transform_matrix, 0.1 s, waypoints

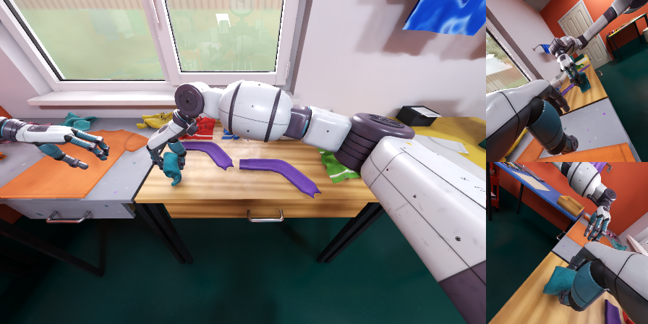R 677 246 833, -1 1 -100, -8 100 1, 21, tips 21 34 153, 29 75 154, 6 75 154. L 689 526 849, 11 -36 -93, -26 89 -37, 60, tips 21 -18 154, 30 -98 155, 5 -98 155. Base. Head 0 42. Camera 266 0 1220, 74 0 -67, 0 -100 0
right matrix: -0.997 -0.083 -0.005 0.677 -0.083 0.996 0.011 0.246 0.004 0.011 -1.000 0.833; gripper: 0.021; thumb: 0.021 0.034 0.153; index: 0.029 0.075 0.154; middle: 0.006 0.075 0.154
left matrix: -0.960 -0.259 0.107 0.689 -0.280 0.892 -0.356 0.526 -0.003 -0.371 -0.929 0.849; gripper: 0.060; thumb: 0.021 -0.018 0.154; index: 0.030 -0.098 0.155; middle: 0.005 -0.098 0.155
base: 0.000 0.000 0.000
head: 0.001 0.732

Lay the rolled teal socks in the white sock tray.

right matrix: -0.994 -0.109 -0.007 0.687 -0.109 0.994 0.011 0.226 0.006 0.012 -1.000 0.853; gripper: 0.019; thumb: 0.021 0.035 0.153
left matrix: -0.961 -0.255 0.106 0.691 -0.276 0.894 -0.354 0.526 -0.005 -0.369 -0.929 0.851
head: -0.005 0.735
